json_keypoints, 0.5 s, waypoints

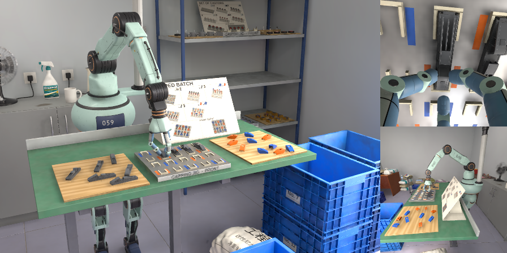R 556 102 43, 7 5 -100, 42 90 8, 27, tips 0 -16 147, 12 8 146, -29 17 147. Base. Camera 1956 -429 603, -87 41 -29, 43 90 -1
{"arm": {"points": [548.1, 95.2, 162.3, 546.2, 80.3, 40.9, 566.3, 122.9, 44.6], "thumb": [0.0, -16.0, 146.6], "index": [12.5, 7.9, 146.3], "middle": [-29.4, 16.9, 146.6]}, "base": [0.0, 0.0, 0.000]}

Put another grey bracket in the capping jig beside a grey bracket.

{"arm": {"points": [548.2, 95.1, 161.4, 542.9, 73.3, 39.4, 569.7, 130.0, 44.4], "thumb": [0.0, -29.1, 146.8], "index": [25.6, 14.4, 146.3], "middle": [-24.4, 13.9, 146.6]}, "base": [-0.1, 0.0, 0.000]}
